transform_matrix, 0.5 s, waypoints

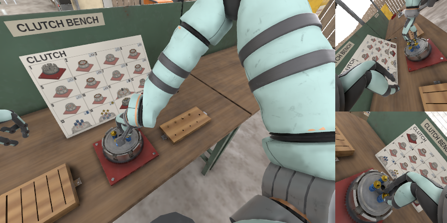R 442 -79 127, 1 1 -100, 96 29 1, 5, tips 11 29 104, 21 45 105, 5 48 106. L 477 175 221, 0 -1 -100, -61 79 -1, 5, tips 13 -27 105, 13 -52 106, 6 -37 62. Base. Head -29 41. Camera 117 -41 550, 60 -37 -71, -48 -87 5
right matrix: -0.290 0.957 0.006 0.442 0.957 0.290 0.007 -0.079 0.005 0.008 -1.000 0.127; gripper: 0.005; thumb: 0.011 0.029 0.104; index: 0.021 0.045 0.105; middle: 0.005 0.048 0.106
left matrix: -0.790 -0.613 0.000 0.477 -0.613 0.790 -0.007 0.175 0.004 -0.006 -1.000 0.221; gripper: 0.005; thumb: 0.013 -0.027 0.105; index: 0.013 -0.052 0.106; middle: 0.006 -0.037 0.062
base: 0.000 0.000 0.000
head: -0.509 0.708

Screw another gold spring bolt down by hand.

right matrix: 0.575 0.818 -0.001 0.440 0.818 -0.575 0.002 -0.079 0.001 -0.002 -1.000 0.125; gripper: 0.000; thumb: 0.011 0.028 0.104; index: 0.021 0.045 0.104; middle: 0.005 0.049 0.106
left matrix: -0.790 -0.613 0.000 0.478 -0.613 0.790 -0.007 0.176 0.004 -0.006 -1.000 0.221; thumb: 0.013 -0.028 0.105; middle: 0.005 -0.037 0.062
